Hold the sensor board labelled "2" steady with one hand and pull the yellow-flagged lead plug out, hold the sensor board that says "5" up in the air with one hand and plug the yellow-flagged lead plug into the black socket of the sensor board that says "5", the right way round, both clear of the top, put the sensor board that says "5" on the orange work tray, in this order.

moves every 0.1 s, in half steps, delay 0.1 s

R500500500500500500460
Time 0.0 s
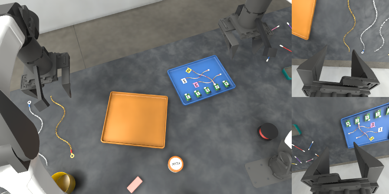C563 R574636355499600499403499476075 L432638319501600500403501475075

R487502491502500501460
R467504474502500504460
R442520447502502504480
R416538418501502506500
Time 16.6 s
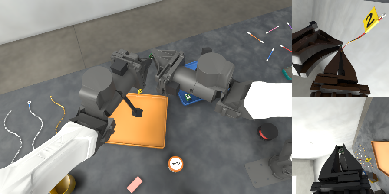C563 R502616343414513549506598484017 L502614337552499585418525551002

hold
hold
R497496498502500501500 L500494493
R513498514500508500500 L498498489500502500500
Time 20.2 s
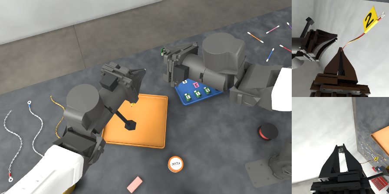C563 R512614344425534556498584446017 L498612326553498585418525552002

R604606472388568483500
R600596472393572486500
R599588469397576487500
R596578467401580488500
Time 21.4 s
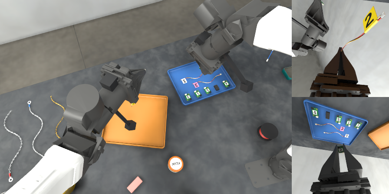C563 R545640342479594526428503431017 L498612326553498585418525552002

R576558465433594481500
R564572467444582483500
R551586472456566486500
R533584477470546491500
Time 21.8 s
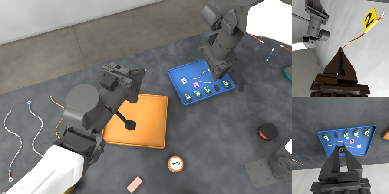C563 R556649340494600505407496463017 L498612326553498585418525552002

R519578479
R510560485
R501540496
R498524503499508502500
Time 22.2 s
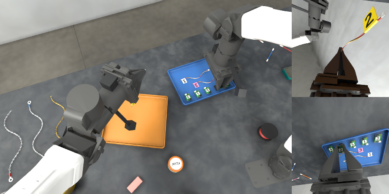C563 R560658336498600495403497476017 L498612326553498585418525552002

R497516505
hold
hold
hold
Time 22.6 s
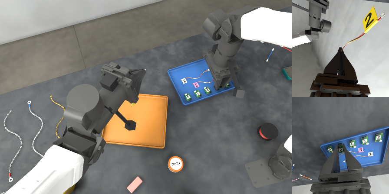C563 R559658337497600497403496477017 L498612326553498585418525552002

R504520501497504498500
R508526503498504496500
R508532503
R509536501
R509536501
R508532503
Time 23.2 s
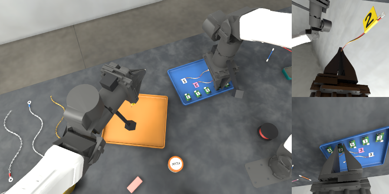C563 R559659338497600497403497477017 L498612326553498585418525552002

hold
hold
hold
hold
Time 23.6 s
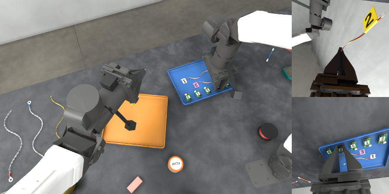C563 R559662338498600496403497477017 L498612326553498585418525552002

hold
R508516498498504496513
hold
hold
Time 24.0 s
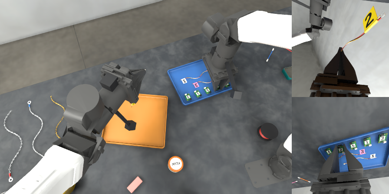C563 R559662338497600497403497477029 L498612326553498585418525552002

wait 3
R507488505501502498500
R500464507504502501500
R483456503502492501500
R462456498499482504500
R438462501503474507500
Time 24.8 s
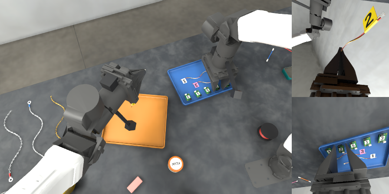C563 R559661338498600496403497477030 L498612326553498585418525552002

R426478498503470509500
R439504487500472507500
R463524479493480503500
R486530481
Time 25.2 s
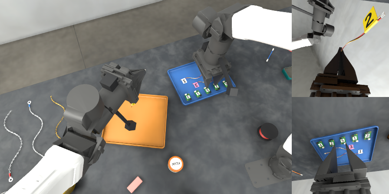C563 R551656338494600499406494466030 L498612326553498585418525552002

R496528488
hold
hold
hold
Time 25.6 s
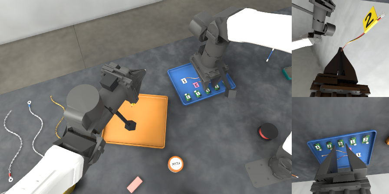C563 R550658337495600497407494464030 L498612326553498585418525552002

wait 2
R500522493497498498500
R502526494498500496500
R502534494497500493500
R500538493
R497538493497498493500
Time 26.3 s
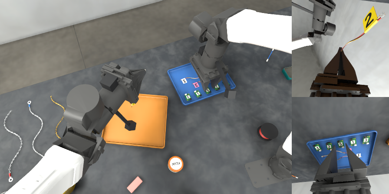C563 R550659337495600497407494464030 L498612326553498585418525552002

R497534493
hold
R498522496498500496500
hold
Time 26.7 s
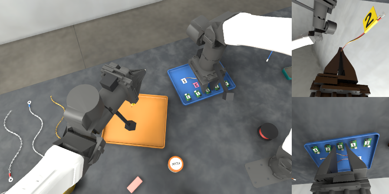C563 R550662336496600497407495463030 L498612326553498585418525552002

hold
hold
hold
hold
R499514497498500496470
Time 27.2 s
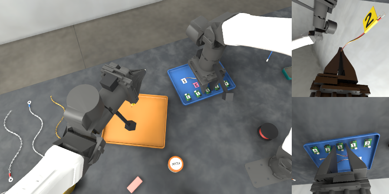C563 R550662336497600497407496464030 L498612326553498585418525552002

hold
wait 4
R497484501503500499500
R492452504508502503500
R475412505515512513500
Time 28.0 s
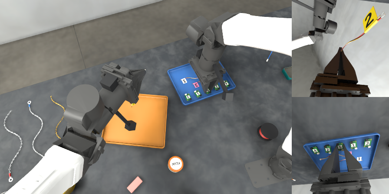C563 R550662336497600496407496463017 L498612326553498585418525552002

R454374503523524526500
R431358505535540541500
R413362503542552556500
R405380497538562568500
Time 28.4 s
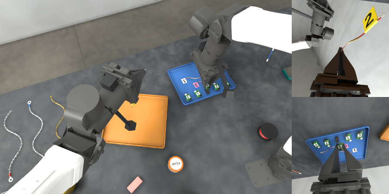C563 R546651337489599506405491470017 L498612326553498585418525552002

R399404495534564577500
R398420493525564583500
R394420502523562589500
R389410509522558598500
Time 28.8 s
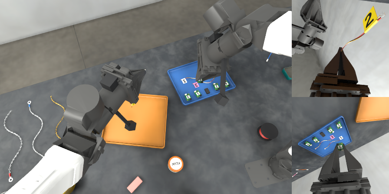C563 R537638334466590526406467490017 L498612326553498585418525552002

R389400513519552606500
R386396514516546611500
R385396515511540614500
R379410516502532616500
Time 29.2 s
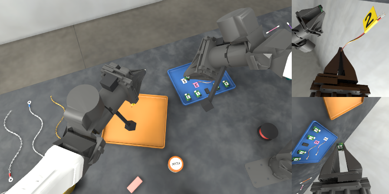C563 R526630334443571542424435507017 L498612326553498585418525552002

R381422517496524614500
R389422516494516610500
R403420513494510603500
R421424509495504589500
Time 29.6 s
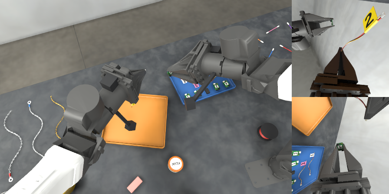C563 R514626334426548548454413515017 L498612326553498585418525552002

R440428502498500574500
R458434498500498556500
hold
hold
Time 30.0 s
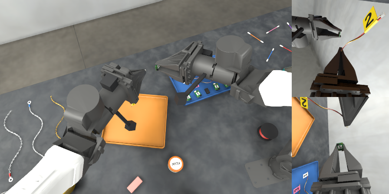C563 R505619336416523549485403520017 L498612326553498585418525552002

hold
hold
hold
hold
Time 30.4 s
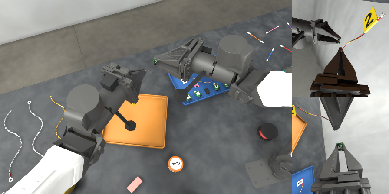C563 R504615336415515550493402518017 L498612326553498585418525552002

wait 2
L508500503500498500500
L518492513503500499500
L526490518
L530488523504498501500
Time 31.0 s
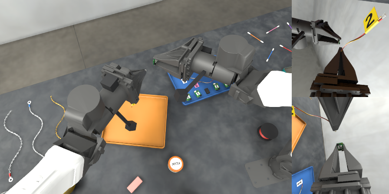C563 R504614336414514550494402518017 L498612326553498585418525552002

L532482527
L529474528
L525470524508496498500
L518472523
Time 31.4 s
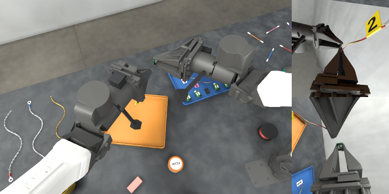C563 R504614336414514550494402518017 L502614328554500584418525552002

hold
hold
hold
hold
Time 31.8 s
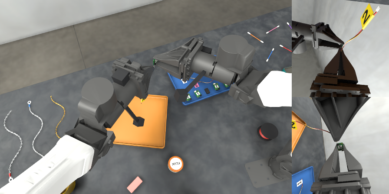C563 R504614336414514550494402518017 L504613329553500585418525551002

hold
hold
hold
hold
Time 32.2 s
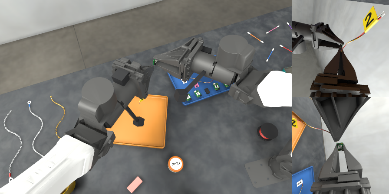C563 R504614336414514550494402518017 L504613329553500585418525551002

hold
hold
R495504489499496502500 L505488503508500503500
R493498485 L503494499508502506500
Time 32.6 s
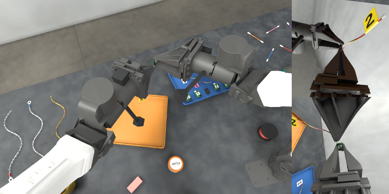C563 R504614336414515550494402518017 L504613329553500585418525551002

R491496484 L503494499509502508500
L501496498
L501496498507502507500
hold
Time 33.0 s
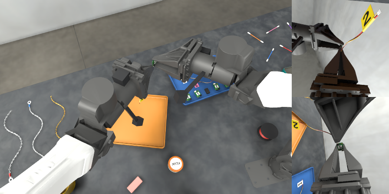C563 R503614335414514549493402518017 L503613329553500585417522551002

hold
hold
hold
hold
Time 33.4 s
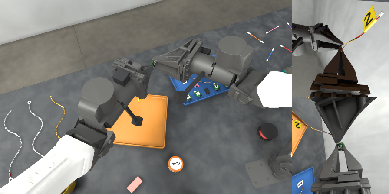C563 R503614335414514549493402518017 L503613330553500585417521552002

hold
L504494498505502503500
R497496493498498503500
R496496492
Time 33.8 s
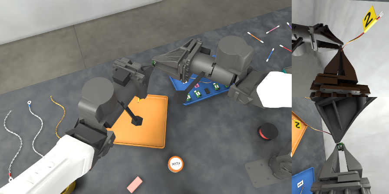C563 R503614335414514549493402518017 L503613330553500585417521552002

L502494497505502503500
hold
R495496489 L504492498
R493494483499492502500 L502490501504500501500
R491492474499488502500 L501488503504500498500
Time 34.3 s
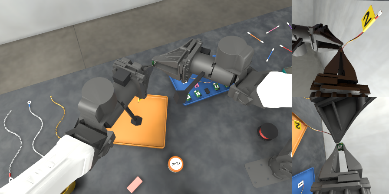C563 R503614335414514549494402518017 L503613330553500585417519552002

R485492465501482503500 L499486504
R480490455501476503500 L501482506505500496500
R473488440499470504500 L503478507507500497500
R469488425499464504500 L504476505508500496500
R469488425499462504500 L504474505
L503474507
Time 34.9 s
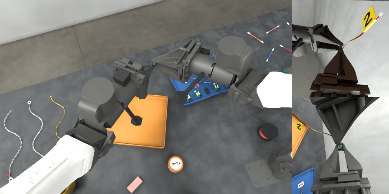C563 R502614334413514547494402518017 L503613330553500585417519552002

R470488428
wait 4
R464486397495450507500 L506470509507498490500
R458484364490436510500 L506464512506498485500
R456480318489414512500 L509456516507498483500
R454474276488392514500 L508448520511498481500
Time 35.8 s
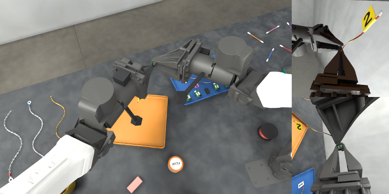C563 R502614333413514547494402518017 L503613330553500585417520552002

R455472242488376514500 L510442521514498483500
R456470219488364514500 L511438522517498485500
R457470215488362514500 L513436524
R459472229489370512500 L511438522
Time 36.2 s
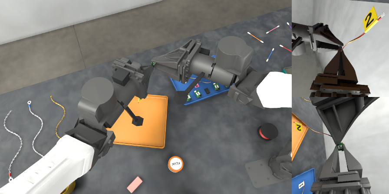C563 R502613332412513545495402519017 L503613330552499585417523551002

R462476281490396510500 L509448518515498489500
R466482345492428509500 L505460513511500491500
R481486404494456505500 L504474508506500492500
R495490455495482504500 L502484504503500495500
R500492478495494504500 L503490502501500496500
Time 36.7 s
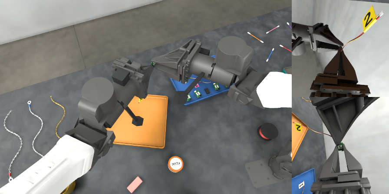C563 R502614332412514545494402519017 L503613330552499585417523551002

R503492492495500504500 L502492501
R503492492 L502494501
R501492491
R500492490497498505500
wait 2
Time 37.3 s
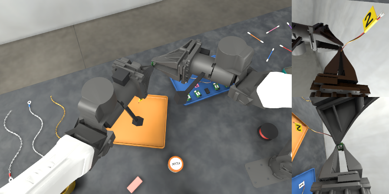C563 R503614334413514547494402519017 L503613330552500585417523551002

L501494503501500496524
hold
hold
hold
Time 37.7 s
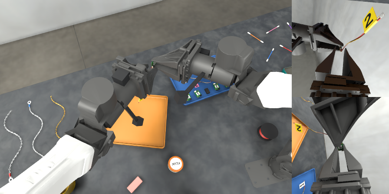C563 R503614334413514547495402520017 L503613330552500585417524551026

R499492487
hold
hold
hold
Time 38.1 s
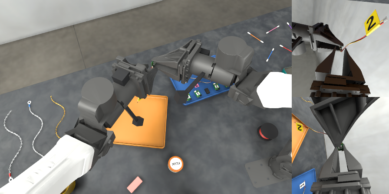C563 R503614334413514547495402521017 L503613330552500585417524551026

L493496485499500497500
L481498467498502499500
L458498442
L430498418
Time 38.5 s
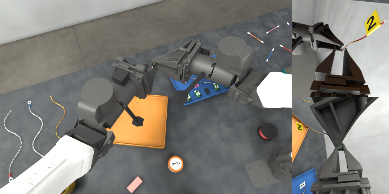C563 R503614334413514547495402521017 L503612329552499585417524551026

L402506417
R499492487499496502500 L384518429
R493488485496498495500 L377532446
R487492484490498483500 L379546460
